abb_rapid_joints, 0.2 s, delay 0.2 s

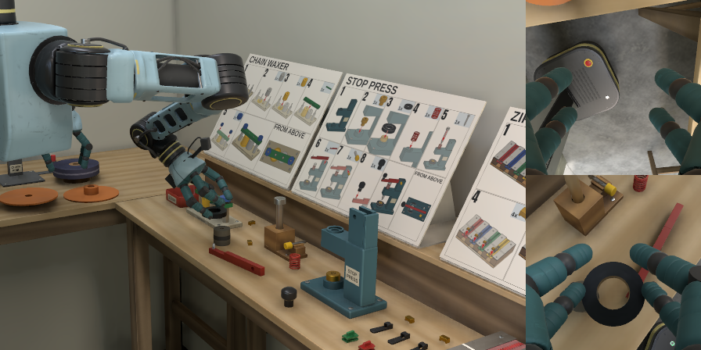R joints 85 18 -117 102 -121 105 66, 445 -171 909, 31 -65 -69, -91 -42 -1, 27, tips 19 -23 130, 19 20 129, -19 32 131, -19 -32 131. L joints 68 77 -83 133 -104 82 31, 347 265 939, 1 0 -100, 91 -42 0, 62, tips 19 39 131, 19 -39 131, -19 -39 131, -19 40 131. Torso joints 749. Base. Camera -691 -1350 1432, 71 65 -27, 68 -73 1
T_ROB_R: MoveAbsJ [85.5,17.7,-117.1,102.0,-121.3,105.3,65.7], vmax, fine, tool0;
T_ROB_R: g_MoveTo 27.5;
T_ROB_R: Set_thumb [18.6,-23.4,129.9];
T_ROB_R: Set_index [18.6,20.3,129.5];
T_ROB_R: Set_middle [-18.6,32.2,131.1];
T_ROB_R: Set_ring [-18.6,-32.3,130.9];
T_ROB_L: MoveAbsJ [67.9,77.5,-83.3,132.8,-104.1,82.2,31.5], vmax, fine, tool0;
T_ROB_L: g_MoveTo 62.5;
T_ROB_L: Set_thumb [18.6,39.4,130.9];
T_ROB_L: Set_index [18.6,-39.3,130.9];
T_ROB_L: Set_middle [-18.6,-39.4,130.9];
T_ROB_L: Set_ring [-18.6,39.5,131.0];
Set_torso [749.1];
Set_base [0.0,0.0,0.0];

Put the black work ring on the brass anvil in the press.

T_ROB_R: MoveAbsJ [86.1,36.3,-118.5,104.6,-118.2,105.4,70.8], vmax, fine, tool0;
T_ROB_R: g_MoveTo 28.0;
T_ROB_R: Set_thumb [18.6,-23.4,129.7];
T_ROB_R: Set_middle [-18.6,20.2,129.2];
T_ROB_R: Set_ring [-18.6,-20.9,129.2];
T_ROB_L: g_MoveTo 62.9;
T_ROB_L: Set_thumb [18.6,39.1,131.1];
T_ROB_L: Set_index [18.6,-39.4,130.8];
T_ROB_L: Set_middle [-18.6,-39.6,130.9];
